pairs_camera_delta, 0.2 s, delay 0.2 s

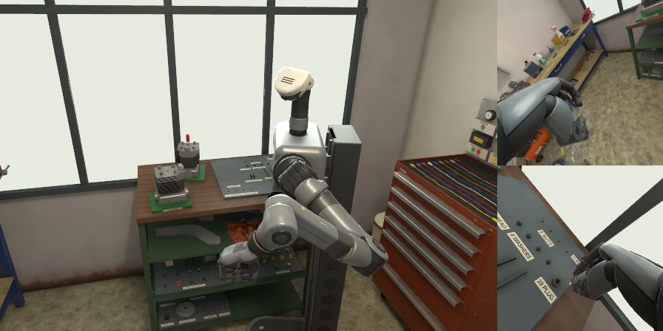R 189 -62 2218, 0 90 43, -54 -36 76, 1, tips 15 34 123, 25 59 124, 6 44 69, -13 40 61. L -30 291 955, -2 90 43, 97 12 -22, 10, tips 18 -28 107, 26 -65 109, 6 -44 75, -13 -40 67. Camera 957, 2 -90 -43

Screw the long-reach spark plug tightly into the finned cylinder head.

R: position x=-51 y=-16 z=-51 rotation rx=+0.0 ry=-3.7 rz=-1.5 grip=-1 thumb thumb_x=+4 thumb_y=+11 thumb_z=-3 index index_x=-1 index_y=-9 index_z=-3 middle middle_x=+0 middle_y=+0 middle_z=-4 ring ring_x=+0 ring_y=+1 ring_z=-3 | L: position x=+0 y=+0 z=+0 grip=+1 thumb thumb_x=+0 thumb_y=+0 thumb_z=+0 index index_x=+0 index_y=+0 index_z=+0 middle middle_x=+0 middle_y=+0 middle_z=+0 ring ring_x=+0 ring_y=+0 ring_z=+0
